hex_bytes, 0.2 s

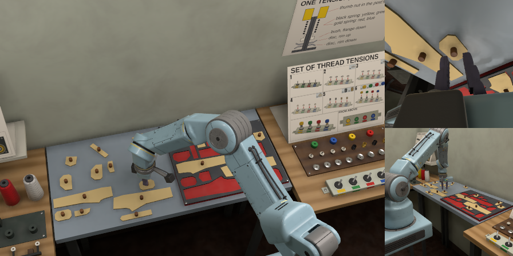R -93 1304 810, 0 100 0, 22 0 98, 21. Base. Camera 1343, 4 78 63, 100 -5 0

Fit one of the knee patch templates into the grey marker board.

8027FE84E800800800B43800800800
